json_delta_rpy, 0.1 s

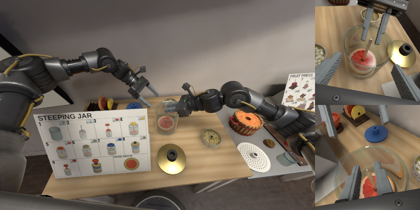R 523 -11 166, 27 78 -56, 94 -33 -1, 24. L 550 70 196, -23 -75 -63, -96 28 2, 91. Base. Head 5 45. Camera 131 7 579, 70 6 -71, 9 -100 0

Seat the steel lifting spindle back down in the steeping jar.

{"right": {"position": {"x": -0.6, "y": -1.1, "z": 0.7}}, "left": {"position": {"x": 3.2, "y": 11.8, "z": -3.8}, "rotation": {"roll": 3.9, "pitch": -0.9, "yaw": 1.4}}}
